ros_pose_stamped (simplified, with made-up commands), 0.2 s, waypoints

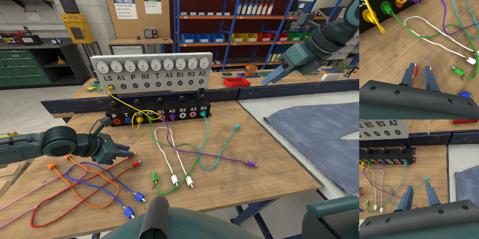R 459 -372 301, 51 13 -85, 25 -97 1, 32. L 428 147 54, 34 -53 -78, -84 -54 1, 26. Base. Camera 114 -13 452, 77 -11 -63, -15 -99 0
right_pose: {position: {x: 0.4592, y: -0.3723, z: 0.3008}, orientation: {x: -0.953, y: -0.124, z: -0.273, w: 0.031}}
right_gripper: {position: 0.0323}
left_pose: {position: {x: 0.4283, y: 0.1471, z: 0.0543}, orientation: {x: 0.829, y: -0.449, z: 0.292, w: 0.161}}
left_gripper: {position: 0.0260}
base: {forward: 0.0000, left: 0.0000, turn_left: 0.000}

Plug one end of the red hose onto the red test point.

right_pose: {position: {x: 0.4592, y: -0.3722, z: 0.3009}, orientation: {x: -0.953, y: -0.124, z: -0.273, w: 0.031}}
left_pose: {position: {x: 0.4306, y: 0.1488, z: 0.0493}, orientation: {x: 0.829, y: -0.450, z: 0.291, w: 0.161}}
